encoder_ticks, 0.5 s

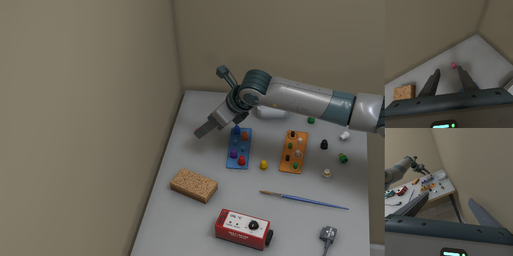R joints -10 4 -7 135 -141 68 -6, 488 -53 183, 64 65 -41, 52 -76 -40, 128. L joints 45 5 48 59 -18 -58 162, 787 598 60, 55 29 -78, 47 -88 0, 56. Torso joints 836. Camera -271 1061 1113, 69 -27 -67, -43 -90 -7
1935,2096,1974,3587,447,2824,1984,128,2560,2106,2599,2720,1843,1392,3893,56,836

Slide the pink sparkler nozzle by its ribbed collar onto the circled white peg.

1934,2097,1974,3586,448,2822,1982,128,2597,2054,2664,2711,1737,1443,3921,56,837
